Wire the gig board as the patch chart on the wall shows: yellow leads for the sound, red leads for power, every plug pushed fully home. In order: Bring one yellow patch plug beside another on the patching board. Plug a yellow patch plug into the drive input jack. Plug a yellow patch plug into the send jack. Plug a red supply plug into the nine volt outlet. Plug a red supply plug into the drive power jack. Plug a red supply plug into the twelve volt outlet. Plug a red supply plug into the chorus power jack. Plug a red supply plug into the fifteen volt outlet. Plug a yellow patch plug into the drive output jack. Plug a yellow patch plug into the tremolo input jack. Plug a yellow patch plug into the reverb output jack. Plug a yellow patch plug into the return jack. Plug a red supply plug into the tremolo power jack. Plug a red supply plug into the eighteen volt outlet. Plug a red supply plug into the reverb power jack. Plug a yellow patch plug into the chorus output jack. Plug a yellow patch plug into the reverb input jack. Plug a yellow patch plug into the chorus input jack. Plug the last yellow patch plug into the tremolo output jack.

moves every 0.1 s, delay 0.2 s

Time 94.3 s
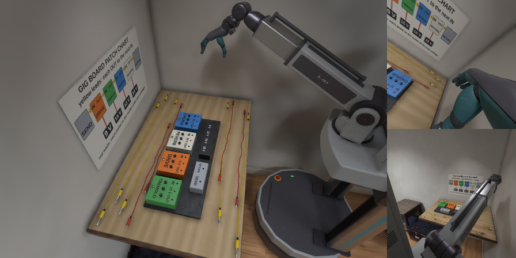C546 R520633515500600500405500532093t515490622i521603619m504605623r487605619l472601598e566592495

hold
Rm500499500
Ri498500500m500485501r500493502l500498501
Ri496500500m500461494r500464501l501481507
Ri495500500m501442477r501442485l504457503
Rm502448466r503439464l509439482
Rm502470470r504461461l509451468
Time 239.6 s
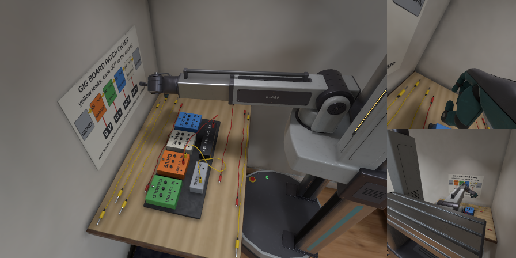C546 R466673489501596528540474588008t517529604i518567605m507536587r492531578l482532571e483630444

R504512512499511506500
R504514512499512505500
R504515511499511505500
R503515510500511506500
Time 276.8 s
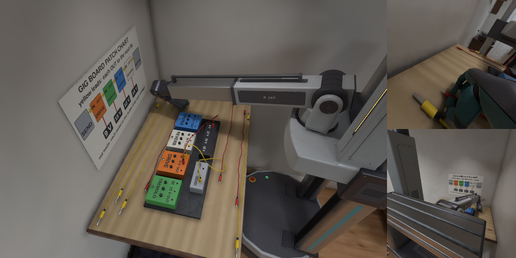C546 R477722518503595530600499491000t518536603i520556603m507532570r492529564l483531556e468668491

hold
hold
R500499501t499502498i500496498
R500497501t500501499i500499499
R500495501t500499500i500501500r500500499
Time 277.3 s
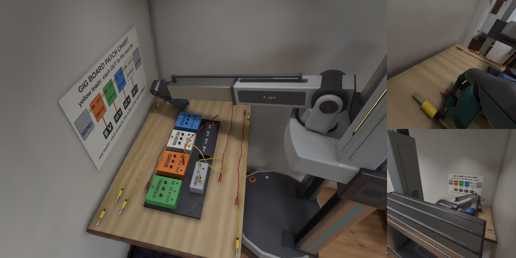C546 R477722518503595530600499491000t518537604i520557603m507532570r492529564l483531556e468668491

R500494500r500500499
R500494500t500498500i500501500r499500500
R500494500t500497500i500504501m500501505r500500503l500500502
R500493501t500494501i499507502m500502509l500500508
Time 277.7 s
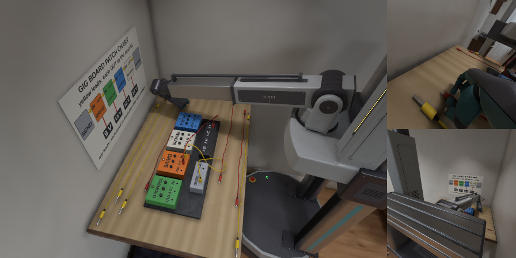C546 R477720518503595530600499491000t518536604i520558603m507532570r492529564l483531556e468666491

R500493501t499493501i498508502m500502509r500501509l500500510
Rt499495501m499503509r500501506l500501510
Rt500498499m499502507r499501504l500501506
Rt500500499m500501503r500501503l500501505
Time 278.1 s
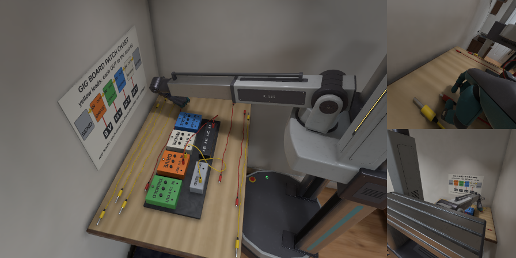C546 R477717518503595530600499491006t518529605i518566605m507535580r492529573l482531565e469664491

Rm500501503r500501503l500501502
Rr500501503l500501502
Rl500501502
Rm500500502
R500504500501497501500
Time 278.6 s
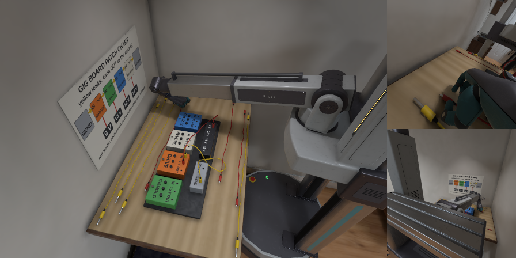C546 R477717518503595530600499491008t518529604i518567605m506536585r492531577l482532569e469664491

R501509499501495501500
R501510499501496500500m500500501
R501509500500498500500
R500508501
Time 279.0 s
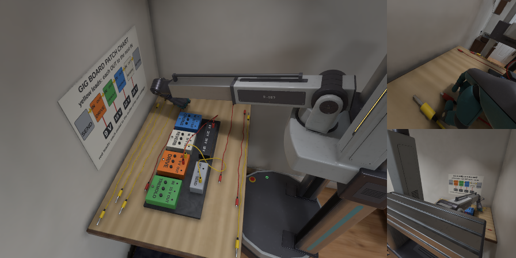C546 R477720517501595531600500496008t518529604i518567605m506536586r492531578l481532570e470666489

R500507501
R499505500
R500505500
R499505500
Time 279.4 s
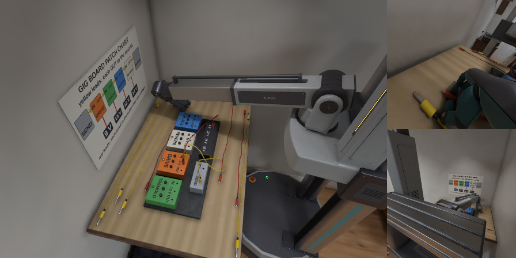C546 R477723517501595531600500496007t518529604i518566605m506536587r492531578l481532570e470669489

Rt500502500i500499501
R499504500i500498500l501500500
Rt500507498i500494498m500499496r500499497l501499498
Rt500511496i501489496m500498496r500499496l502499496
Rt500511496m500498496r500499496
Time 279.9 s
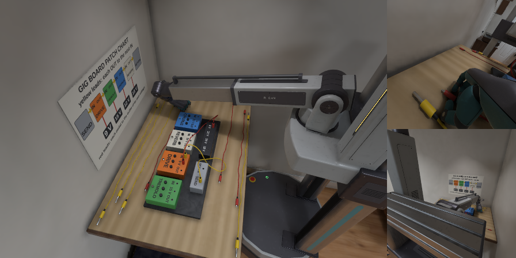C546 R477723517501595531600500496005t518530603i518565604m506536586r492531577l482532570e470669489

Rt500507498i501495498m500498496r500499496l502500496
R501503501t500502501i500500501m500498496r500499496l501499496
Rt499497503i499504503m500499496r500499496l501499496
Rt499498502i499503502l500500499
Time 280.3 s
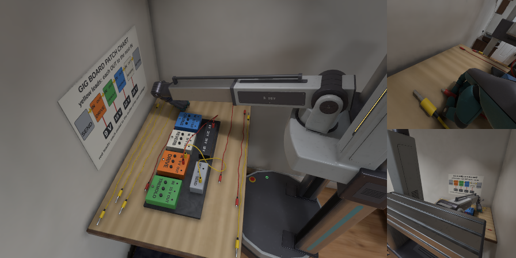C546 R477724517501595531600501496000t519536601i519559602m507533581r492530573l483531564e470669489

R500504501t499501500i500499500m500501500r500501499l500501501
Rt500506498i501495498m500500499r500501498l500501501
Rt501509497i502492496m500500497r500500497l501500498
Rm500499496r500499496l501500496
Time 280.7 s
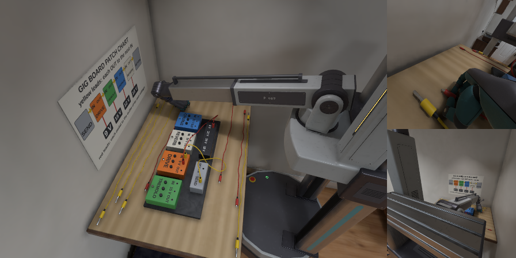C546 R477723517501595531600500496000t518536601i519559602m507533579r492530571l483531563e470669489

R500504501t500510496i501490495m500499496r500499496
Ri501490495m500499496r500499496l501500497
Rt500510496m500500496r499500496
hold
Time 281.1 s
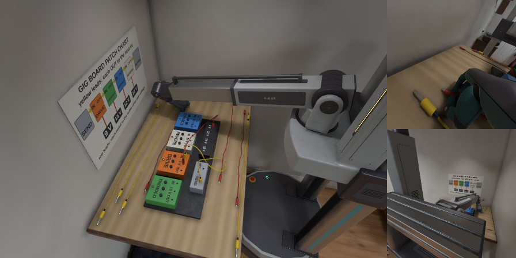C546 R477723517501595531600501496000t519538602i519558602m507532574r492529567l483531559e470669489

hold
R500503501
R499502501
R497500502
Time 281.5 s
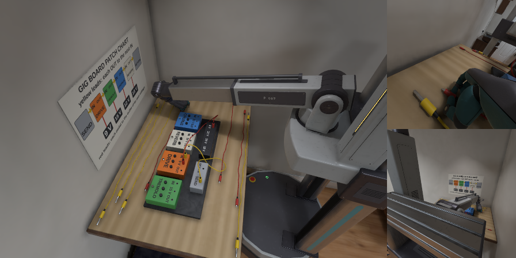C546 R477723517501595531600501496000t519538602i519558602m507533571r492529565l483531557e470669489

R495498503500499500500
R492496504500498502500
R490495505500497503500t501507496i501494497m500500498r500500498
R489494505500497504500t501504498i500497499l500500499
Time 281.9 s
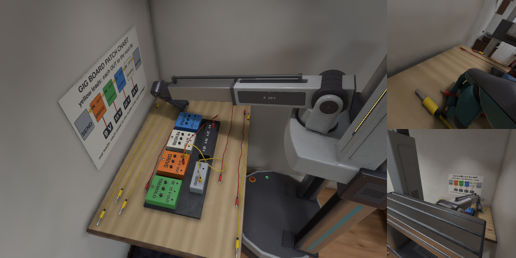C546 R475723518499595531600501498000t518538603i519558603m507533571r492529565l483531557e469668489

R488494504500497504500
R489490502500498504500
R492486500500499503500l501500501
R495481499500500503500
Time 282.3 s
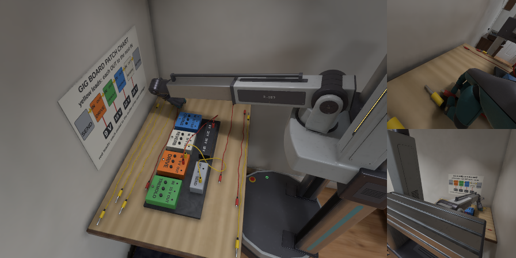C546 R470720520493595531600507501000t518538603i519559604m507533570r492529564l483531556e467664490

R497478498500500503500
R498475496t501505497i501494497
R499475495500500502500
R499483497
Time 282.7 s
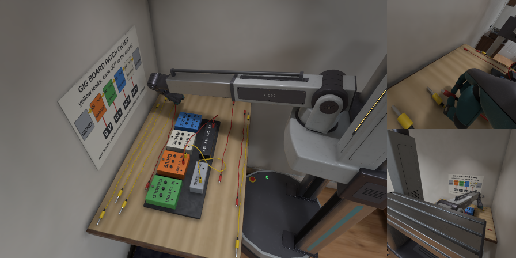C546 R468710518489595531599511502000t518537603i519559604m507532570r492529564l483531556e467655488

hold
R500500501
hold
hold
hold
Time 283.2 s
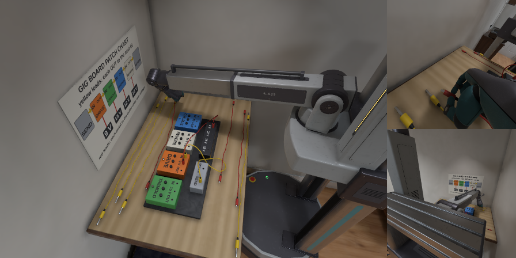C546 R468706518488594531599512502000t518537603i519558604m507532570r492529564l483531556e468651488

R499491498501499501500
R499483494502498502500
R499479491505496502500
R499480490507495502500
R498480489508494502500
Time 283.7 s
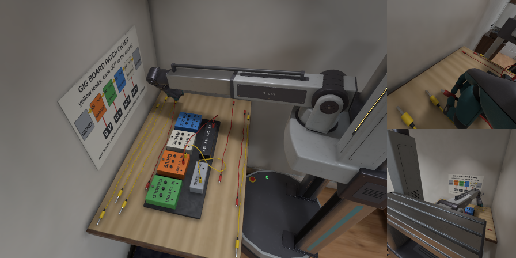C546 R468702516486593533599514504000t518537603i519558604m507532569r492529564l483531556e470647484

R497480489508494502500
R497480488508494501500
R497480487509493502500
R498480487509493502500
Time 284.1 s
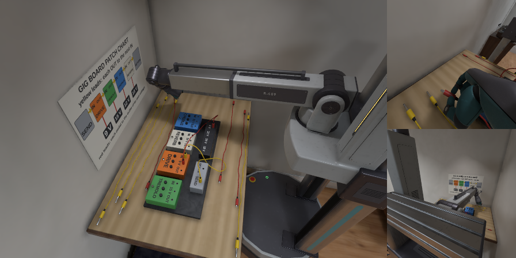C546 R467693512480589541598516514000t518537603i519558604m507532569r492529564l483531556e473641473

R498479487509493502500
R498479487509493502500
R498479486509492502500
R497479487509493502500
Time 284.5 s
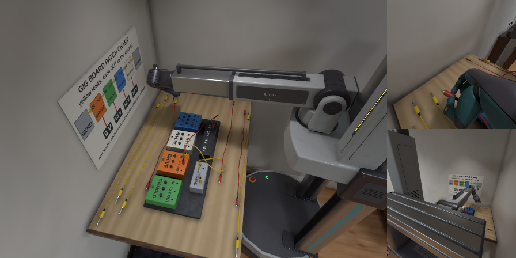C546 R465684506473582550595516526000t518537603i519558604m507532569r492529564l483531556e477636462

R497479486509493502500
R497479487509493502500
R497479486509492502500
R498479486509492502500
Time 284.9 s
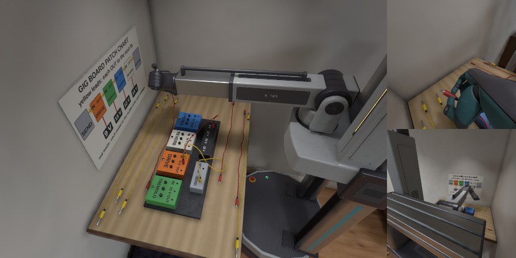C546 R464674500464574557591514538000t518537603i519558604m507532569r492529564l483531556e482632451

R498479486509493502500
R498479487509493502500
R497479486508493502500
R497479486508493502500
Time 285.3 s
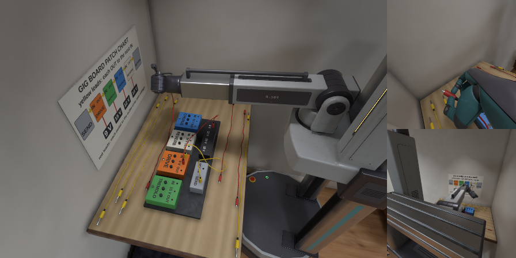C546 R463665494456565561586511550000t518537603i519558604m507532569r492529564l483531556e487629442

R497479486509493502500
R497479487509493502500
R497480487509493502500t501507497
R497480486509493502500t501506497i501495498
